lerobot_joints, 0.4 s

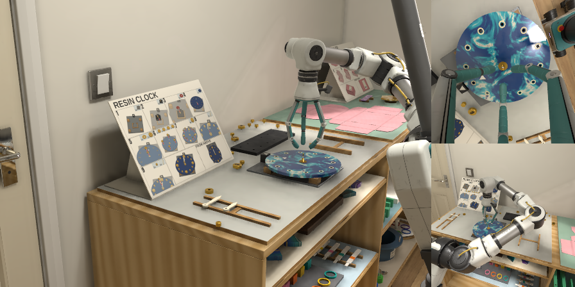R joints 137 44 -92 105 -66 101 120, 509 -123 937, 1 0 -100, -55 83 0, 36, tips 0 -25 200, 21 12 200, -21 12 199. Torso joints 123. Base. Camera -227 1236 1418, 60 -74 -30, -78 -63 0
{"j1.pos": 137.4, "j2.pos": 43.9, "j3.pos": -91.7, "j4.pos": 105.5, "j5.pos": -66.0, "j6.pos": 101.4, "j7.pos": 120.2, "grip.pos": 21, "thumb_x.pos": 0.0, "thumb_y.pos": -24.7, "thumb_z.pos": 199.8, "index_x.pos": 21.3, "index_y.pos": 12.1, "index_z.pos": 199.5, "middle_x.pos": -21.0, "middle_y.pos": 12.2, "middle_z.pos": 199.4, "t1.pos": 123.4, "forward.pos": 0.0, "left.pos": 0.0, "turn_left.pos": 0.0}

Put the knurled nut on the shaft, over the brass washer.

{"j1.pos": 135.5, "j2.pos": 32.5, "j3.pos": -92.1, "j4.pos": 97.6, "j5.pos": -66.9, "j6.pos": 98.8, "j7.pos": 122.9, "grip.pos": 20, "thumb_x.pos": 0.0, "thumb_y.pos": -23.7, "thumb_z.pos": 199.8, "index_x.pos": 20.2, "index_y.pos": 12.0, "index_z.pos": 199.3, "middle_x.pos": -21.6, "middle_y.pos": 12.8, "middle_z.pos": 200.1, "t1.pos": 123.3, "forward.pos": 0.0, "left.pos": 0.0, "turn_left.pos": 0.0}
